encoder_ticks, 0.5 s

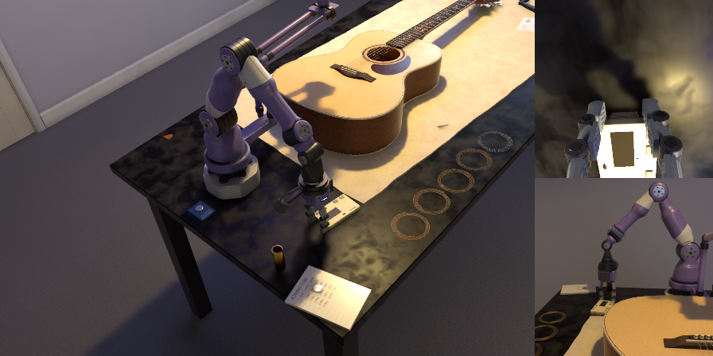R joints -2 24 118 0 38 -79, 289 12 17, 0 0 -100, -99 14 0, 33. Camera 897 -589 934, -59 46 -66, 70 70 -13
2020,2324,3391,2048,2478,1145,33

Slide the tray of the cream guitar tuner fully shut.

2041,2240,3427,2046,2483,1125,73
